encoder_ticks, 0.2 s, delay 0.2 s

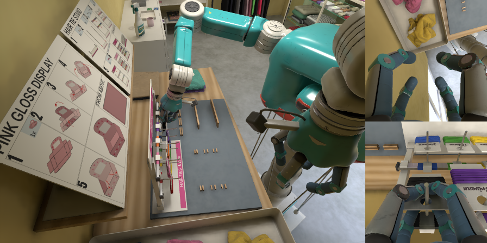R joints 85 74 -92 111 76 -70 44, 483 -353 258, 27 -17 -95, 94 28 22, 1, tips 0 -7 123, 8 0 123, 0 7 123, -8 0 123. L joints 114 41 -75 62 -67 109 -40, 503 141 552, 0 0 -100, 0 -100 0, 42, tips 0 28 123, 28 0 123, 0 -28 123, -28 0 123. Torso joints 565. Base. Camera 750 185 861, -37 -58 -72, -82 57 -3
3011,2888,998,3311,2907,1251,2552,1,0,-7,123,8,0,123,0,7,123,-8,0,123,3350,2510,1192,2752,1286,3286,1591,42,0,28,123,28,0,123,0,-28,123,-28,0,123,565,0,0,2048

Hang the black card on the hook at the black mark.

3008,2884,998,3304,2904,1255,2550,0,0,5,116,-7,-2,114,0,-8,113,8,-2,113,3350,2510,1191,2752,1286,3286,1591,42,0,28,123,29,0,123,0,-29,123,-29,0,123,565,0,0,2048
